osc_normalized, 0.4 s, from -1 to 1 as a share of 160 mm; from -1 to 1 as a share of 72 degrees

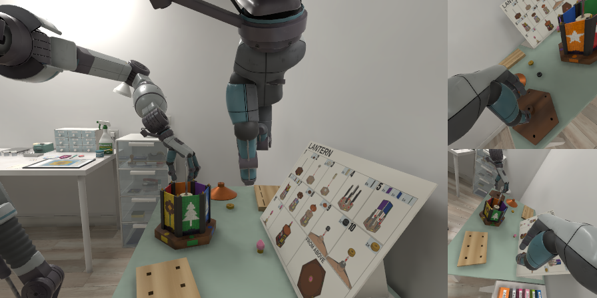R 718 -401 286, 1 0 -100, 26 97 0, 3, tips 22 41 153, 24 75 155, 9 54 93. L 559 226 78, 1 0 -100, -97 25 0, 44, tips 22 -26 153, 33 -90 155, 9 -90 155. Base. Camera 657 -726 371, 7 98 -18, 100 -7 2

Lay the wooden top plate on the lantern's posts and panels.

[0.000, 0.000, 0.000, 0.000, 0.000, 0.000, 0.94, 0.000, 0.000, 0.000, 0.000, 0.000, 0.000, 0.000, 0.000, 0.000, 0.002, 0.024, -0.083, 0.000, 0.000, 0.000, 0.26, 0.000, 0.000, 0.000, 0.000, 0.000, 0.000, 0.000, 0.000, 0.000, 0.000, 0.000, 0.000]
